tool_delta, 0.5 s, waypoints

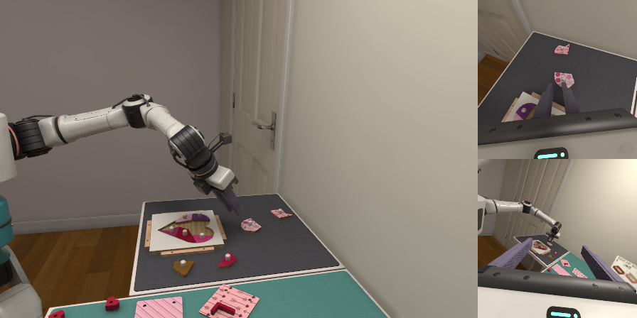R -467 116 333, 73 7 68, 67 -27 -69, 128. L 0 367 773, 42 80 43, 71 0 -70, 23. Base. Camera 435, 1 28 96, 100 -3 0

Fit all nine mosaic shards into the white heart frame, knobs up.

R500500500500500500500 L500524513506500492500 B500500500
